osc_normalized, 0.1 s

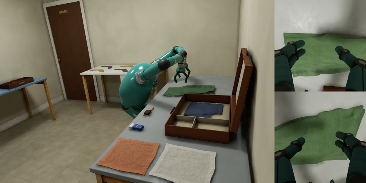R 444 -107 936, -1 -1 -100, -100 -1 1, 72, tips 0 -45 146, 12 44 147, -12 44 146. L 448 108 932, 0 0 -100, 100 -1 0, 72, tips 0 45 145, 12 -44 146, -12 -44 147. Base. Camera 703 -2024 1506, -34 89 -31, 94 32 -10

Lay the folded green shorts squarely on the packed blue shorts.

[0.000, 0.000, 0.000, 0.000, 0.000, 0.000, -0.15, 0.000, 0.000, 0.000, 0.000, 0.000, 0.000, 0.000, 0.000, 0.000, 0.000, 0.000, 0.000, 0.000, 0.000, 0.000, -0.15, 0.000, 0.000, 0.000, 0.000, 0.000, 0.000, 0.000, 0.000, 0.000, 0.022, 0.041, -0.032]
